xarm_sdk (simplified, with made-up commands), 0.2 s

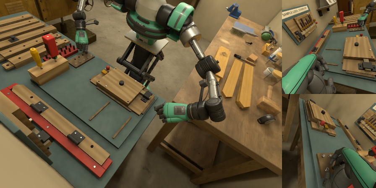R 330 -258 837, 6 9 -99, 64 76 11, 10, tips 18 29 107, 18 65 108, 6 43 74, -10 40 66, -22 39 59. L 504 403 989, -28 -23 -93, -57 82 -3, 12, tips 18 -28 107, 18 -66 108, 7 -44 74, -10 -40 66, -21 -39 59. Base. Camera 907 410 1515, -61 -20 -77, -54 82 21
right.set_servo_cartesian([330.5, -258.4, 837.0, 173.9, -0.5, 140.2])
right.set_gripper_position(89)
right.move_thumb(17.5, 29.1, 106.8)
right.move_index(17.9, 64.7, 108.0)
right.move_middle(6.1, 43.5, 74.3)
right.move_ring(-9.6, 40.2, 66.0)
right.move_little(-21.6, 38.9, 59.3)
left.set_servo_cartesian([503.6, 402.8, 989.4, -178.1, -21.1, -145.7])
left.set_gripper_position(103)
left.move_thumb(17.7, -28.2, 106.6)
left.move_index(17.6, -66.1, 107.6)
left.move_middle(6.6, -43.6, 74.2)
left.move_ring(-10.2, -40.1, 65.7)
left.move_little(-21.2, -39.4, 59.1)
base.move(0.0, 0.0, 0.0)

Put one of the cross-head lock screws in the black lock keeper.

right.set_servo_cartesian([330.1, -259.3, 825.7, 173.9, -0.5, 140.2])
right.set_gripper_position(87)
right.move_thumb(17.6, 28.9, 106.9)
right.move_index(17.8, 64.8, 108.0)
right.move_middle(6.0, 43.4, 73.8)
right.move_ring(-9.6, 40.3, 66.0)
right.move_little(-21.4, 38.9, 59.4)
left.set_servo_cartesian([503.8, 402.7, 989.3, -178.1, -21.1, -145.7])
left.set_gripper_position(107)
left.move_thumb(17.7, -28.0, 107.2)
left.move_index(17.6, -65.4, 108.4)
left.move_middle(6.6, -43.7, 74.0)
left.move_ring(-10.2, -40.0, 65.6)
left.move_little(-21.6, -39.4, 58.4)
base.move(0.0, 0.1, 0.0)
